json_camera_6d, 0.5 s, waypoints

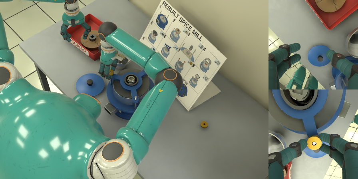R -97 -74 1524, -1 57 82, -50 71 -50, 22, tips 0 -19 145, 12 19 146, -12 19 146. L -248 -227 1591, -1 57 82, 100 -5 5, 49, tips 0 34 145, 12 -32 147, -12 -32 146. Base. Camera 1382, 1 -57 -82
{"right": {"position": [-0.097, -0.074, 1.524], "rotation": [0.864, 0.420, -0.277, -0.503, 0.705, -0.500], "gripper": 0.022, "thumb": [0.000, -0.019, 0.145], "index": [0.012, 0.019, 0.146], "middle": [-0.012, 0.019, 0.146]}, "left": {"position": [-0.248, -0.227, 1.591], "rotation": [-0.069, -0.824, 0.563, 0.998, -0.050, 0.049], "gripper": 0.049, "thumb": [0.000, 0.034, 0.145], "index": [0.012, -0.032, 0.147], "middle": [-0.012, -0.032, 0.146]}, "base": [0.000, 0.000, 0.000]}

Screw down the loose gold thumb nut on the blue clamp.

{"right": {"position": [-0.098, -0.073, 1.523], "rotation": [-0.092, 0.814, -0.573, -0.996, -0.082, 0.043], "gripper": 0.006, "thumb": [0.000, -0.007, 0.140], "index": [0.012, 0.010, 0.143], "middle": [-0.012, 0.012, 0.144]}, "left": {"position": [-0.248, -0.227, 1.591], "rotation": [-0.069, -0.823, 0.563, 0.998, -0.050, 0.049], "gripper": 0.049, "thumb": [0.000, 0.034, 0.145], "index": [0.012, -0.032, 0.146], "middle": [-0.012, -0.032, 0.146]}, "base": [0.000, 0.000, 0.000]}
